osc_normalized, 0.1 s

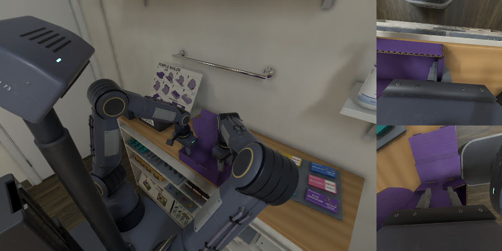R 439 -76 846, 6 0 -100, -99 10 -6, 42. L 423 134 799, 14 0 -99, -1 100 0, 9. Base. Camera -38 -357 1433, 57 59 -58, 70 -71 -3

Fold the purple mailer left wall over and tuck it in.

[0.000, 0.000, 0.000, 0.000, 0.000, 0.000, 0.20, -0.001, 0.000, -0.027, 0.000, 0.000, 0.000, 0.89, 0.000, 0.000, 0.000]
